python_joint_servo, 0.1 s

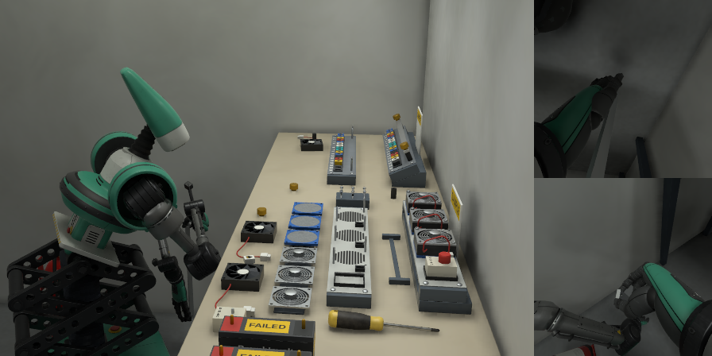R joints 65 1 -75 98 26 -55 89, 403 295 553, -41 67 -62, 91 31 -27, 5, tips 16 33 124, 16 62 125, 7 45 63, -10 43 56, -22 42 51. L joints 73 50 -121 90 -4 -47 -44, 421 338 236, 81 37 -46, 41 20 89, 30, tips 55 -104 74, 27 -143 97, 5 -154 98, -17 -143 100, -40 -123 85. Torso joints 6. Base. Camera -162 -2006 1509, 34 89 -31, 93 -36 -1
right.servo_j([1.143, 0.014, -1.318, 1.708, 0.458, -0.969, 1.551])
right.gripper.move(0.005)
right.move_thumb(0.016, 0.033, 0.124)
right.move_index(0.016, 0.062, 0.125)
right.move_middle(0.007, 0.045, 0.063)
right.move_ring(-0.010, 0.043, 0.056)
right.move_little(-0.022, 0.042, 0.051)
left.servo_j([1.270, 0.874, -2.111, 1.562, -0.066, -0.821, -0.772])
left.gripper.move(0.030)
left.move_thumb(0.055, -0.104, 0.074)
left.move_index(0.027, -0.143, 0.097)
left.move_middle(0.005, -0.154, 0.098)
left.move_ring(-0.017, -0.143, 0.100)
left.move_little(-0.040, -0.123, 0.085)
torso.move(0.006)
base.move(0.000, 0.000, 0.000)

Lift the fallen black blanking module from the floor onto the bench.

right.servo_j([1.161, 0.011, -1.299, 1.715, 0.485, -0.991, 1.541])
right.gripper.move(0.000)
right.move_thumb(0.023, 0.061, 0.112)
right.move_index(0.019, 0.038, 0.116)
right.move_ring(-0.011, 0.042, 0.056)
right.move_little(-0.022, 0.042, 0.050)
left.servo_j([1.293, 0.892, -2.109, 1.597, -0.047, -0.833, -0.798])
left.move_thumb(0.056, -0.104, 0.074)
left.move_index(0.027, -0.144, 0.097)
left.move_middle(0.005, -0.153, 0.099)
left.move_ring(-0.018, -0.145, 0.097)
